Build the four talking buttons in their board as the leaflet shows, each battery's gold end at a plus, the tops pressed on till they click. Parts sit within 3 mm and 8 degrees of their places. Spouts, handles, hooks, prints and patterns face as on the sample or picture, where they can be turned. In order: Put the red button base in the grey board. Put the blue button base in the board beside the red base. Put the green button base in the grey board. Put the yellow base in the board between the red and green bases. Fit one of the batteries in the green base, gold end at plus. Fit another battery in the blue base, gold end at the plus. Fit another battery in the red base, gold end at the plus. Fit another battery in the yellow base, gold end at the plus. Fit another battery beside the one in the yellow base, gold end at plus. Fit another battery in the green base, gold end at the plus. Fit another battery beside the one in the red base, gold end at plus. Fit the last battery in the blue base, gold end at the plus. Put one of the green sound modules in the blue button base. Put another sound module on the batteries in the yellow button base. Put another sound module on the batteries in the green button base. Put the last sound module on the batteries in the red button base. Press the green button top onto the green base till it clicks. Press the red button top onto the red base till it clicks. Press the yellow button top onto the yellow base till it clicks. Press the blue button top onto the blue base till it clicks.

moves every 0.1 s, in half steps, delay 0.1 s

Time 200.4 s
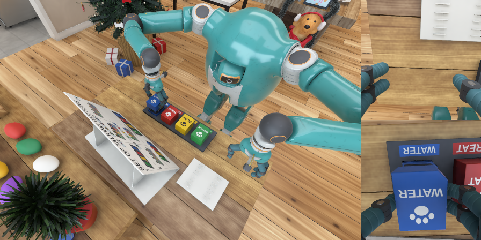C555 R476663388500600500580500440052t500466645i512535646m488534647e450608458 L561647306500600500422500562080t500549646i512452646m488452647e636593302

R500524500
R500518500
R500514500
R500512500
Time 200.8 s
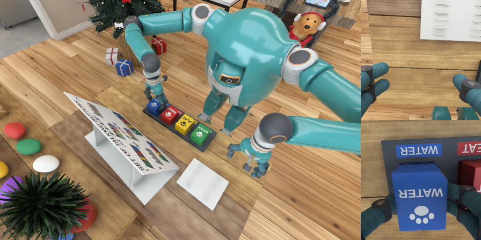C555 R476668388500600500580500440052t500466645i512535646m488534647e450610458 L561647306500600500422500562080t500549646i512452646m488452647e636593302

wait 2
R500504500t500530490i500475494m500475493
R500508500t500532489i500474493m500474493
R500512500t500533488i500473493m500473492e500498500
R500518500
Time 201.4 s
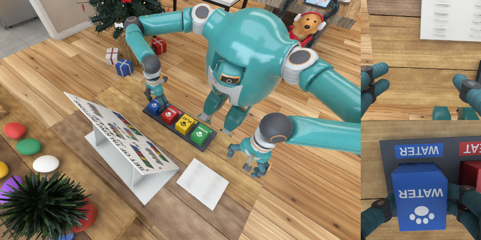C555 R476669388500600500580500440051t500466645i512535646m488534647e450610458 L561647306500600500422500562080t500549646i512452646m488452647e636593302

R500522500
R500526500
R500528500
R500528500
